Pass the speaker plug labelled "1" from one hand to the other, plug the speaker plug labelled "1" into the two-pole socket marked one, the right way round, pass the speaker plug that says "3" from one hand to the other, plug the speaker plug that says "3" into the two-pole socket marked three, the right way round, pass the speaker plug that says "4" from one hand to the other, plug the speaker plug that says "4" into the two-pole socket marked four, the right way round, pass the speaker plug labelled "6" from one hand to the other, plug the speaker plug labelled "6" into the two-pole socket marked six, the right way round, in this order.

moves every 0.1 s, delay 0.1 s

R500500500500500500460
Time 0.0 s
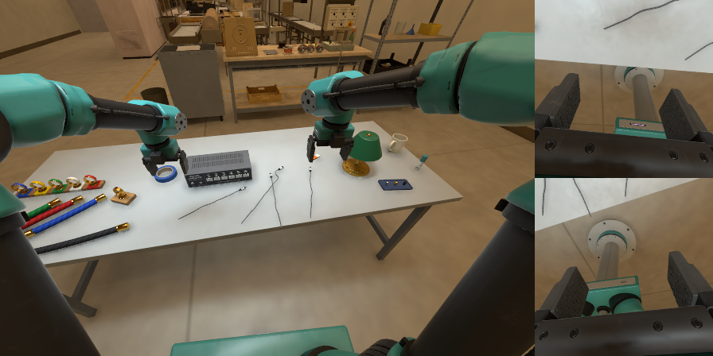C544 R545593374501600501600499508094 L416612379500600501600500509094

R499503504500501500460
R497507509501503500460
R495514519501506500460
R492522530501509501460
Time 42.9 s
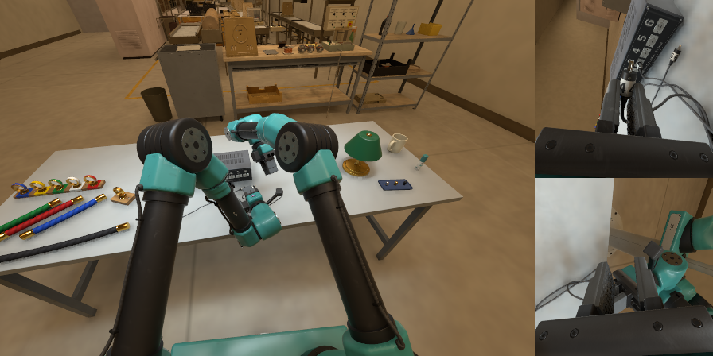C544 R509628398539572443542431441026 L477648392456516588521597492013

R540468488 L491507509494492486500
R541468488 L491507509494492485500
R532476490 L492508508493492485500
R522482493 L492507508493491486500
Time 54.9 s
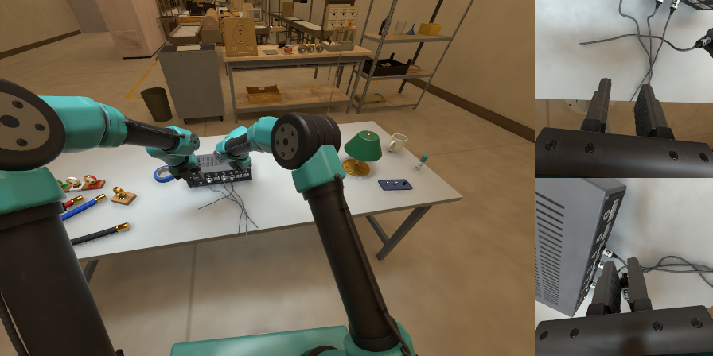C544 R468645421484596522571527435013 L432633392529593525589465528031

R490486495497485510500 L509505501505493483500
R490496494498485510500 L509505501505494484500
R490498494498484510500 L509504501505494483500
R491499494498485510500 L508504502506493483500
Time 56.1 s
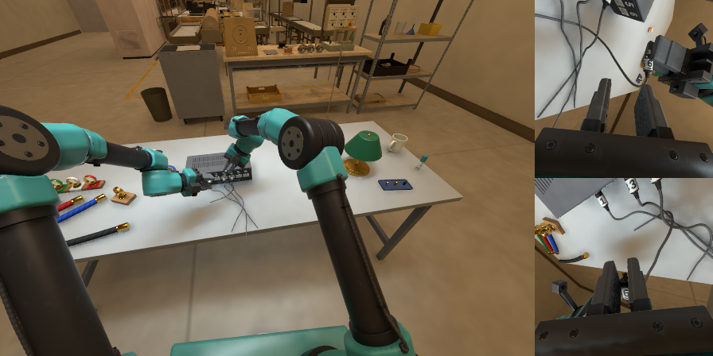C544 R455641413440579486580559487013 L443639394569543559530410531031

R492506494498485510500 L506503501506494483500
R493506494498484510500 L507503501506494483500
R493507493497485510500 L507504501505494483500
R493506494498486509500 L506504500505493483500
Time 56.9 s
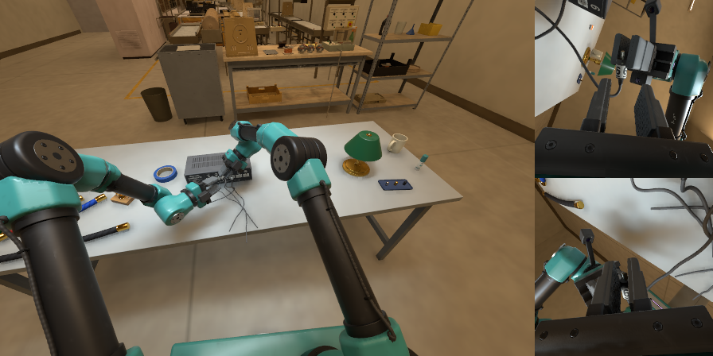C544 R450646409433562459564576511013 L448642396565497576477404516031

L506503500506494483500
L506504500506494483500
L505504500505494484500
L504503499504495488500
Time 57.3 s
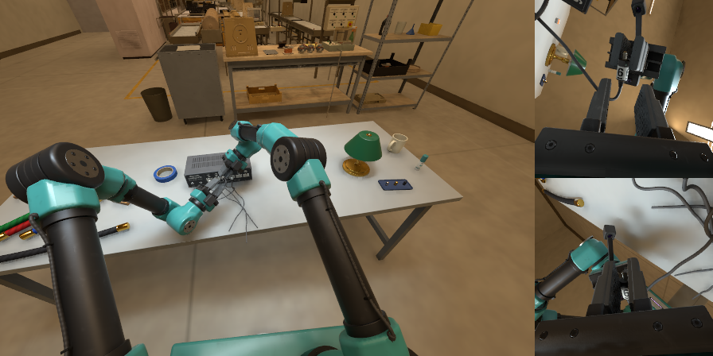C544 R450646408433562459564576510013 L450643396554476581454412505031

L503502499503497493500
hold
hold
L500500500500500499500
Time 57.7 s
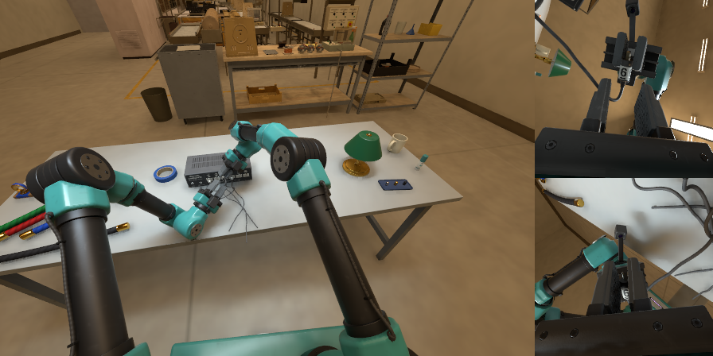C544 R450646408433562459564576510013 L451644396550471582448415501031

L500500500
hold
L504498503
L508495507500501500500
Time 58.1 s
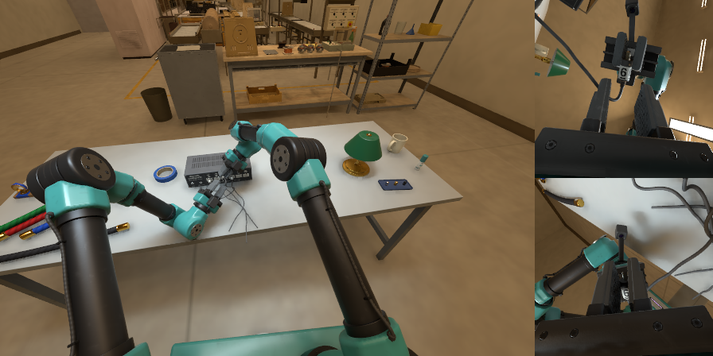C544 R450646408433562459564576510013 L452644396550471582447415501031

L511494511
L510494513
L507496510
L504498506
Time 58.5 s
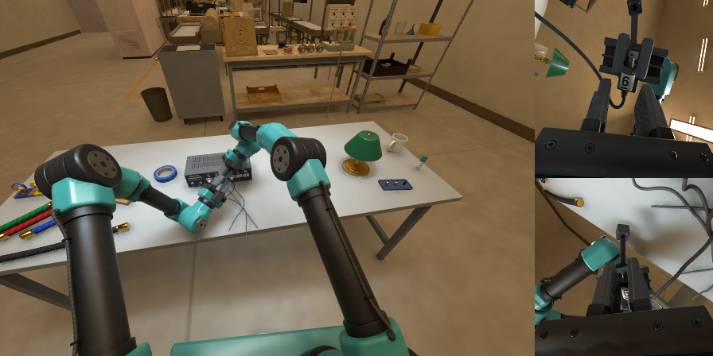C544 R450646408433562459564576510013 L456641401550471581447415502031

hold
hold
L500499500500500500470
hold
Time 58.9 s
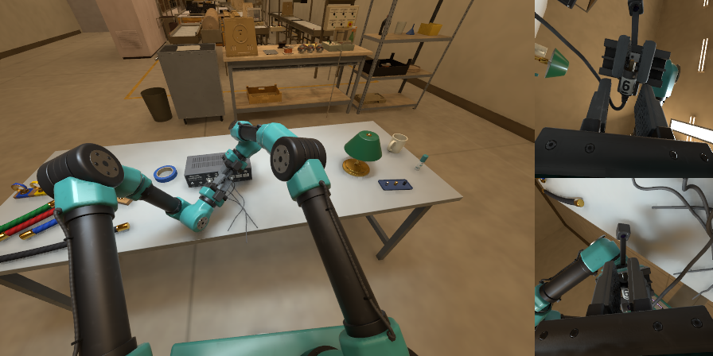C544 R450646408433562459564576510013 L456641401551471581447415502021

hold
hold
hold
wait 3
R500500500500500500510
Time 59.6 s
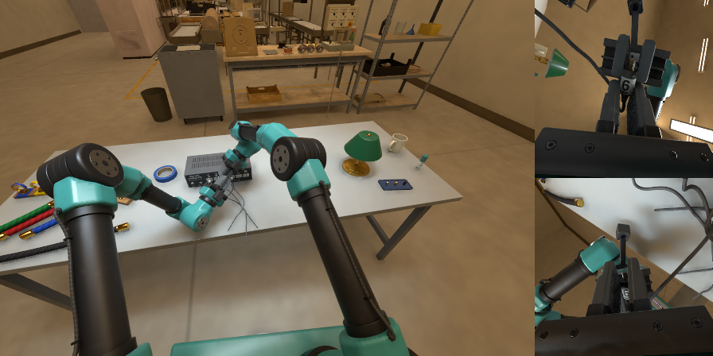C544 R450646408433562459564576510013 L456641401551471581447415502013

R500500500500500500508
hold
hold
R502498503500500500506 L502500498500500501500
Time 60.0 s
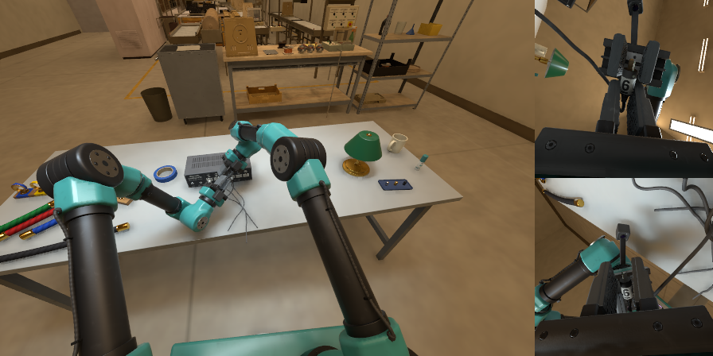C544 R450646408433562459564576510021 L456641401550471581447415502013

R506494507 L505498494
R514487510 L508498493499502504500
R523479511 L511501494498504509500
R532473507 L512504499498505512500
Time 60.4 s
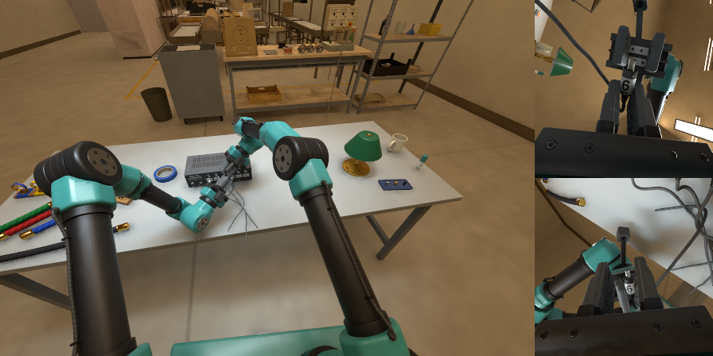C544 R456640412433562459564576510027 L459641399555476580454411504013

R538470498 L512507504497506515500
R539469490 L510509507496506517500
R541468488 L509510508495507518500
R542468487 L509511509495507518500
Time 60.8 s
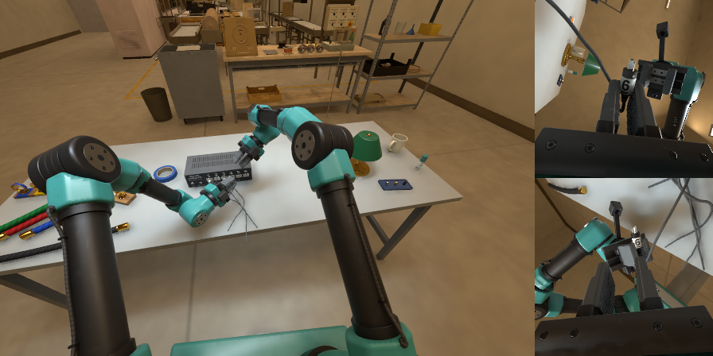C544 R474627409433562459564576510027 L464645402566494575477403512013

R541468487 L509510508496506518500
R541468488500499500500 L508510507496506517500
R541468488 L508510507496507517500
R540469488 L508510508496507517500
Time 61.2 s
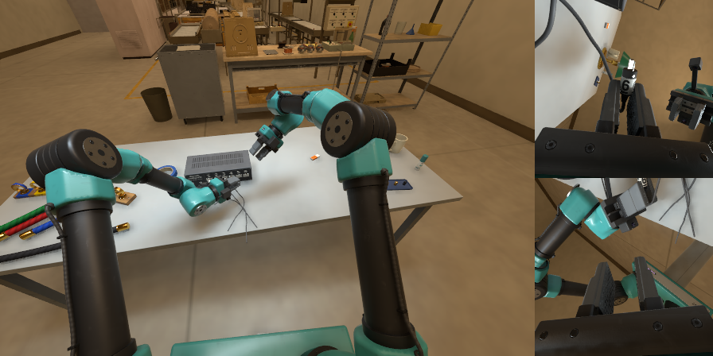C544 R492612404433562459564576511027 L468649405572517568505402519013

R538470488 L508510508496506517500
R532475490 L508510507496506518500
R523483494500500500500 L508510507496506518500
R511491497 L507511507496506517500
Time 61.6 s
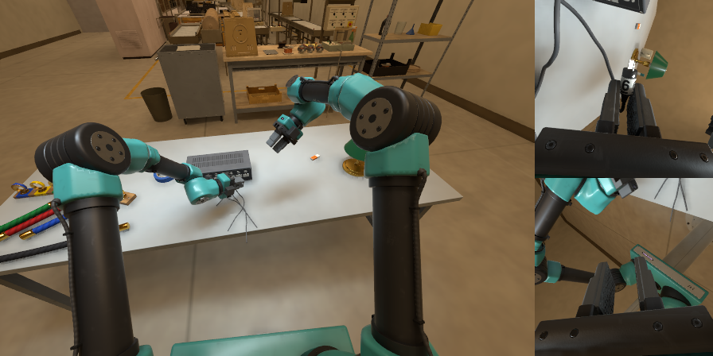C544 R506602400433562459564576511027 L471654408570539559532408523013

R504497499 L507511508496507518500
L507510508496507518500
L507510507495506518500
L506510507496505517500
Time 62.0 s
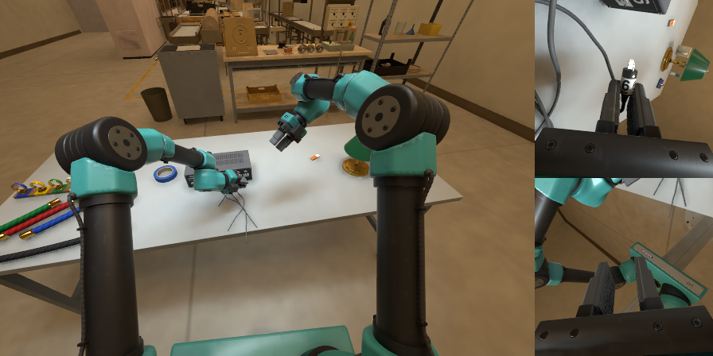C544 R507601399433562459564576511027 L474658412563560549557421523013

L506509507496506516500
L506509506496505515500
L504507505497504513500
L503506503498503511500
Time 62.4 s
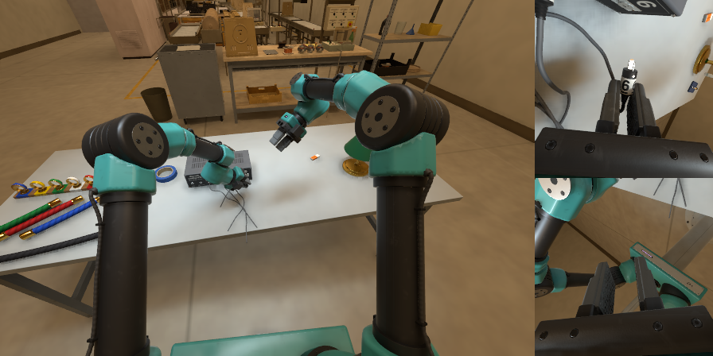C544 R507601399433562459564576511027 L476662415552575541574437521013

L503506502498503509500
L503507503498503509500
L503509506497504512500
L503511510497504512500
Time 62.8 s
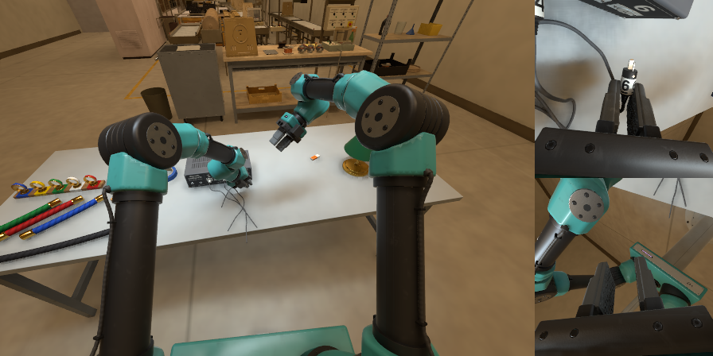C544 R507601399433562459564576511027 L477664417542583536584449519013

L501513514498503509500
L498513514
L498509511
L499506507500500501500
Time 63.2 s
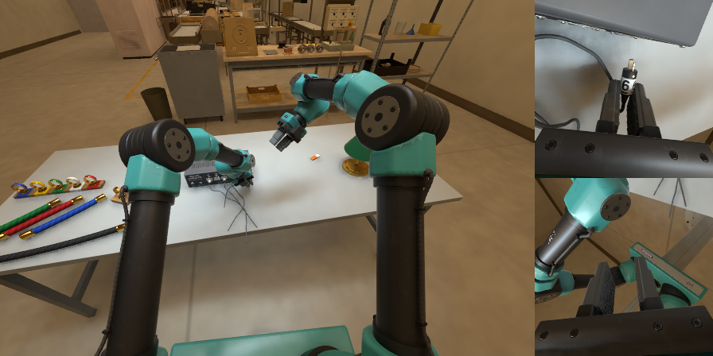C544 R507601399433562459564576511027 L477669423536587534588456517013

L499503503
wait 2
L500500500
hold
L498501500
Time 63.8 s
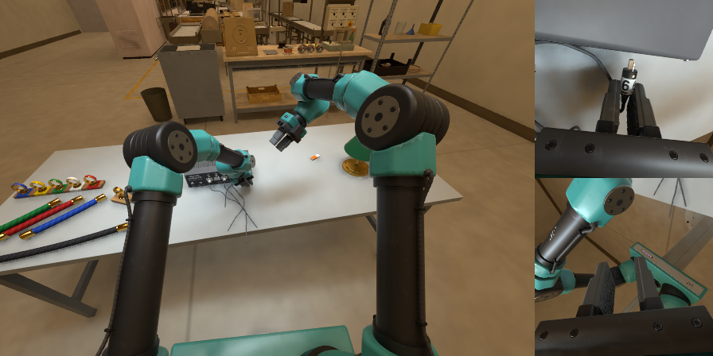C544 R507601399433562459564576511027 L477670424536587534589457517013

L496501501500501500500
L495502502
L496502502
L497501503
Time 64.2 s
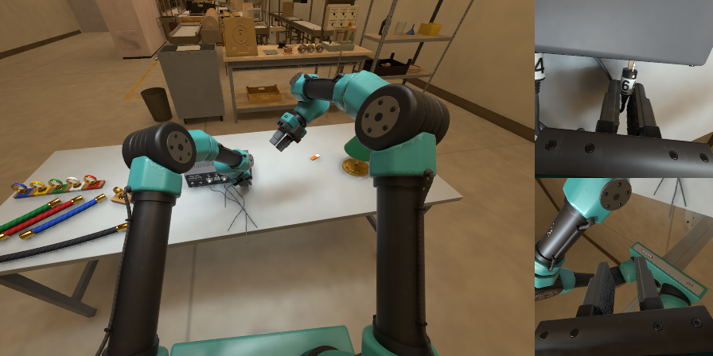C544 R507601399433562459564576511027 L475671424536587533589457516013

L498500504
L499500504
L500500504
L500500504
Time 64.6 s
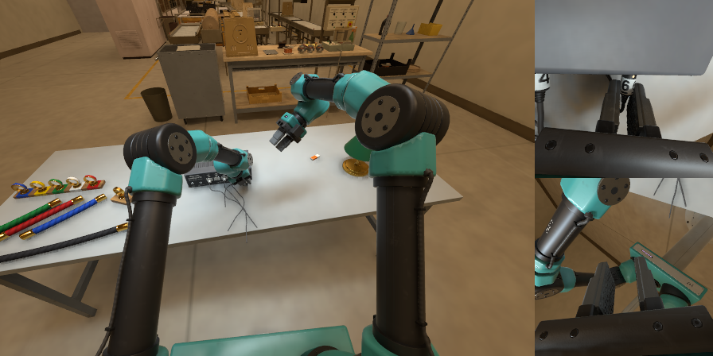C544 R507601399433562459564576511027 L475671426536587533589457516013

L499500503
hold
hold
L499500503
L499500504
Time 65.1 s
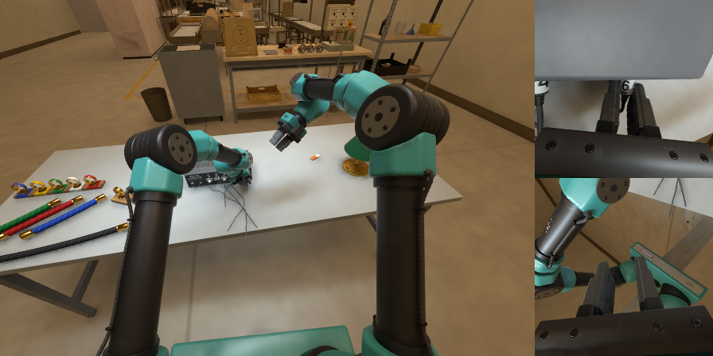C544 R507601399433562459564576511027 L475671426536587533589457516013

L499500506
L499500507
R500500500 L498500507
L498500507
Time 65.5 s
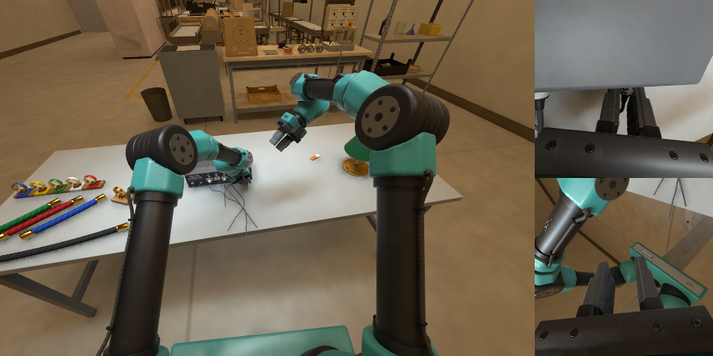C544 R507601399433562459564576511027 L475671428536587533589457516013

L499500505
hold
R500500500
hold
L499500504
L500500502
L500500499
hold
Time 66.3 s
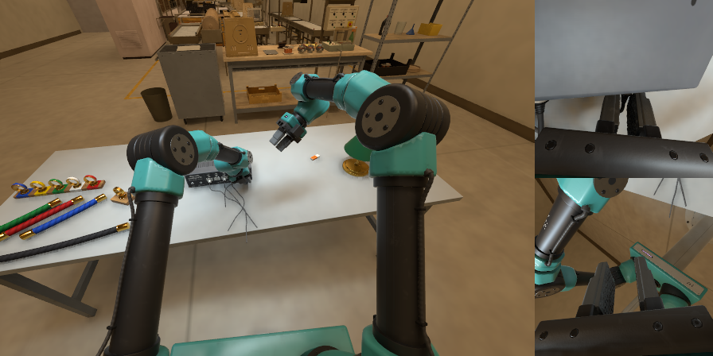C544 R507601399433562459564576511027 L475671428536587533589457517013

hold
L500500499500500501510
L500499499500500501508
L500499499
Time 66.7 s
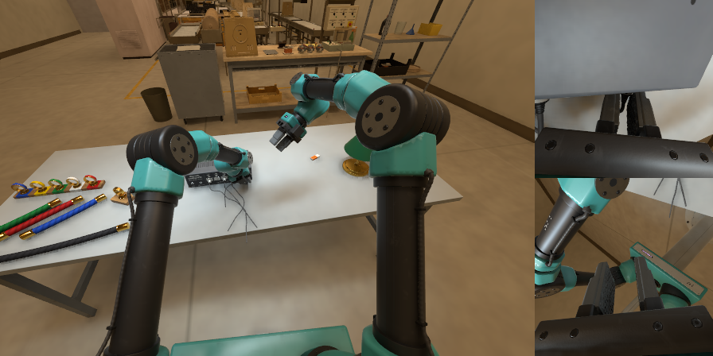C544 R507601399433562459564576511027 L475671428535588533589458516020

hold
L500499499
L498495496
L497488493
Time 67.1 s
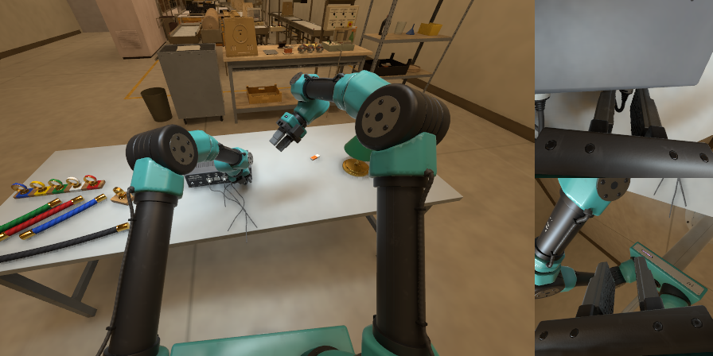C544 R507601399433562459564576511027 L474670427535588533589458516021

L496476488
L496467482
L493463480
L489466480
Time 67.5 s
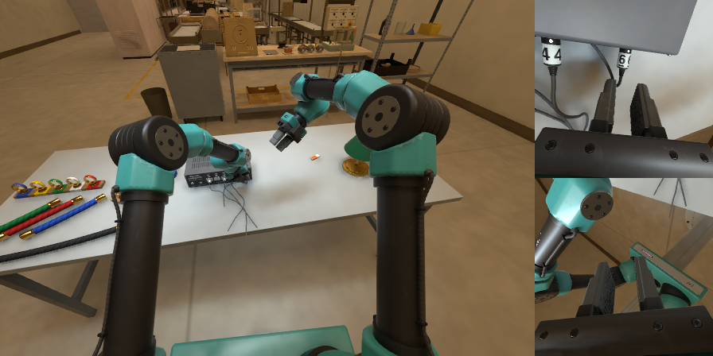C544 R507601399433562459564576511027 L473659421535587534589458516021

L478473481498501501500
L467479482497501503500
L460482484497501503500
L459483484498501503500
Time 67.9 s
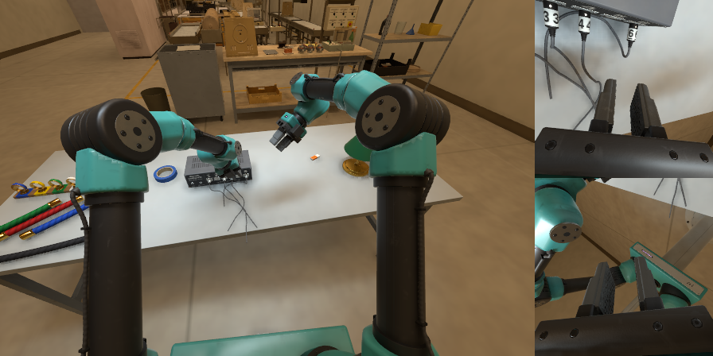C544 R507601399433562459564576511027 L459646412533589531591461516021

L456484483498501503500
L457484483497501503500
L458485484497502503500
L458484484497502503500
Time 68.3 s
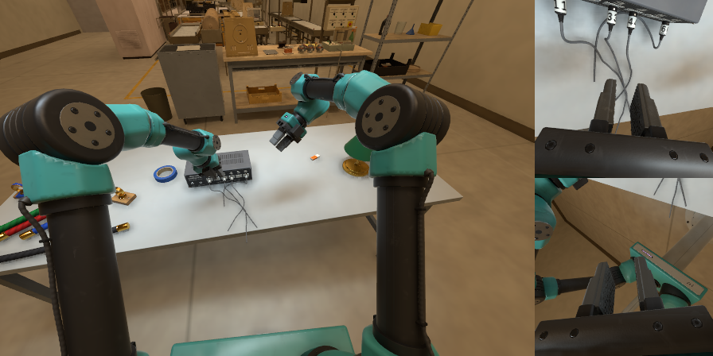C544 R507601399433562459564576511027 L442640405530591528592465516021

L459485485498501503500
L462486486498501502500
L471489489498500502500
L482493493
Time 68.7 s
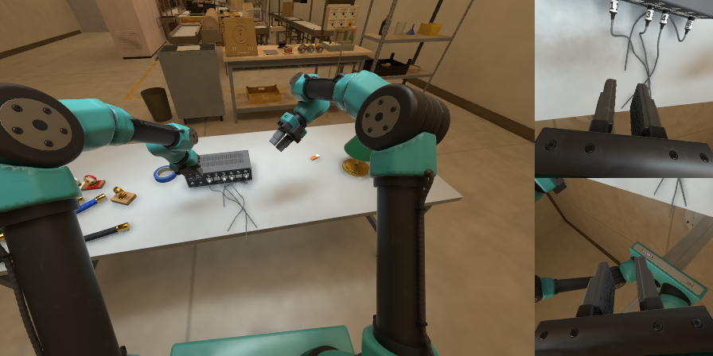C544 R507601399433562459564576511027 L425633399527593524594469515021

L492497497499500501500
hold
hold
hold
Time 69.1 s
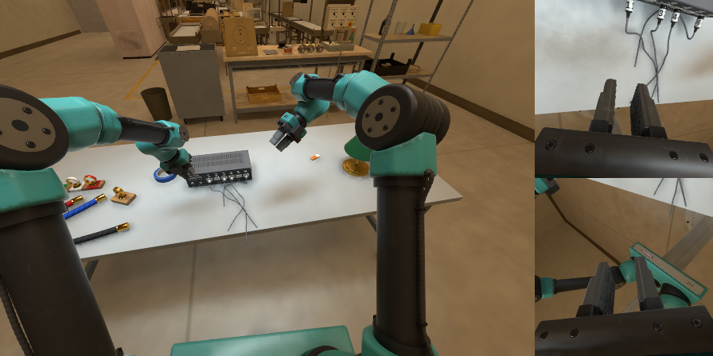C544 R507601399433562459564576511027 L422632397526594523594470516021

hold
L500500500
hold
hold
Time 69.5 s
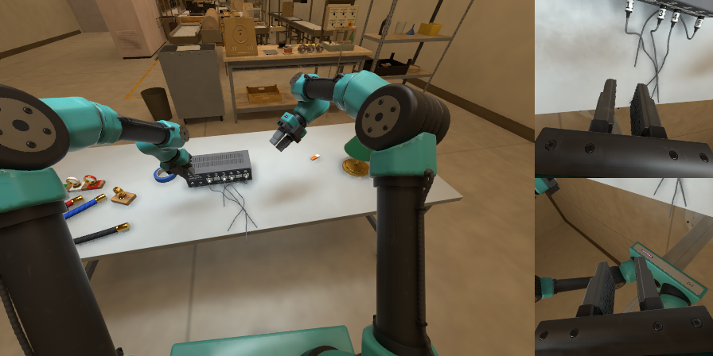C544 R507601399433562459564576511027 L422632397526594523594470516021

hold
hold
hold
hold
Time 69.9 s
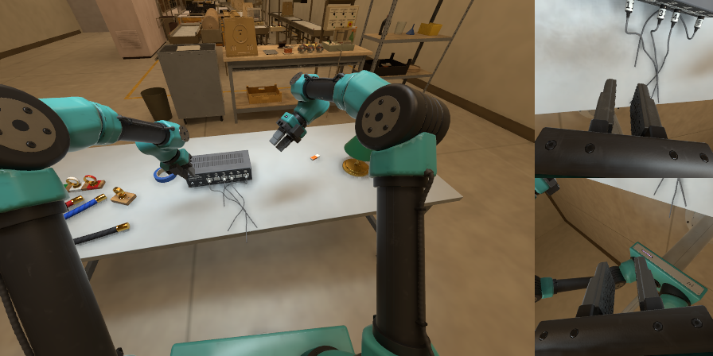C544 R507601399433562459564576511027 L422632397526594523594470516021

done
